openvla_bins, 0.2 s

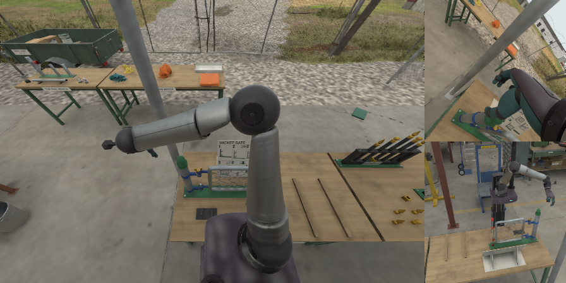R -254 30 647, 6 59 81, -12 -80 59, 61, tips 15 9 124, 23 85 126, 6 85 125, -10 41 66, -22 39 60. Base. Head 0 50. Camera 1814, 0 -64 -77

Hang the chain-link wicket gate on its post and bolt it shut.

121 127 126 128 124 124 161 128 128 128 128 128 128 128 128 128 128 128 128 128 128 128 128 128 128 128 128
